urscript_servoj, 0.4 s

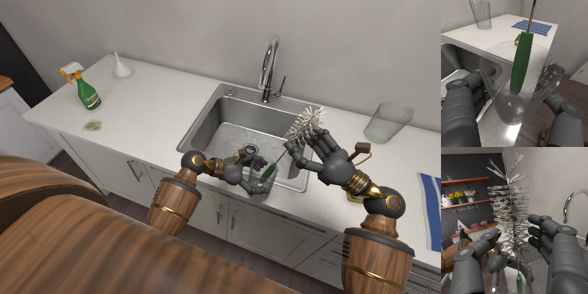R joints 4 -1 108 92 -69 26, 527 -14 304, 32 93 18, 95 -30 -11, 47, tips 0 -33 145, 23 31 147, 0 32 147, -23 32 147. L joints -2 0 103 60 -73 22, 520 45 100, 39 -83 -41, -91 -43 0, 76, tips 0 50 145, 23 -40 146, 0 -44 147, -23 -44 147. Torso joints 916. Camera 121 28 724, 58 24 -78, 38 -93 0
servoj([0.0621, -0.0227, 1.8930, 1.6035, -1.2030, 0.4569]) # right
rq_move(159) # right
set_thumb([0.000, -0.033, 0.145]) # right
set_index([0.023, 0.031, 0.147]) # right
set_middle([0.000, 0.032, 0.147]) # right
set_ring([-0.023, 0.032, 0.147]) # right
servoj([-0.0358, 0.0023, 1.8051, 1.0483, -1.2658, 0.3759]) # left
rq_move(101) # left
set_thumb([0.000, 0.050, 0.145]) # left
set_index([0.023, -0.040, 0.146]) # left
set_middle([0.000, -0.044, 0.147]) # left
set_ring([-0.023, -0.044, 0.147]) # left
set_torso([0.916])

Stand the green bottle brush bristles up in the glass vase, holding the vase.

servoj([0.0311, -0.0239, 1.8010, 1.6437, -1.2133, 0.3240]) # right
rq_move(189) # right
set_thumb([0.000, -0.008, 0.136]) # right
set_index([0.023, 0.016, 0.143]) # right
set_middle([0.000, 0.016, 0.143]) # right
set_ring([-0.023, 0.015, 0.143]) # right
servoj([-0.0369, 0.0033, 1.8072, 1.0504, -1.2659, 0.3781]) # left
rq_move(131) # left
set_thumb([0.000, 0.021, 0.141]) # left
set_index([0.023, -0.024, 0.144]) # left
set_middle([0.000, -0.026, 0.145]) # left
set_ring([-0.023, -0.027, 0.145]) # left
